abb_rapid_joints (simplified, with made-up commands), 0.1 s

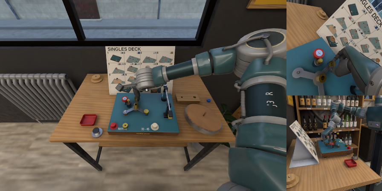R joints 112 40 -125 111 -122 53 -99, 567 -105 883, 0 -1 -100, 100 7 -1, 10, tips 15 30 124, 15 65 125, 7 45 63, -10 42 56, -22 42 51. Torso joints 622. Base. Camera 132 -25 1345, 68 -18 -71, -26 -97 0
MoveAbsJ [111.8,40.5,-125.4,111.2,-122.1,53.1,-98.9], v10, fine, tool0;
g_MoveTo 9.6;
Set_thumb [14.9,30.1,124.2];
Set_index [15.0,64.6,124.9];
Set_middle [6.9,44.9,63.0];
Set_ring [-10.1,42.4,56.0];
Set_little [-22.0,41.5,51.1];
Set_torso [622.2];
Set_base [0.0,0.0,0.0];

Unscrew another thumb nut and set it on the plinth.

MoveAbsJ [112.6,44.0,-127.2,108.7,-113.7,39.1,-123.9], v150, fine, tool0;
g_MoveTo 0.0;
Set_thumb [15.0,43.5,120.3];
Set_index [17.0,51.4,121.0];
Set_middle [6.9,44.4,63.4];
Set_ring [-10.6,41.9,56.3];
Set_little [-21.5,41.1,51.4];
Set_base [0.0,0.1,0.0];
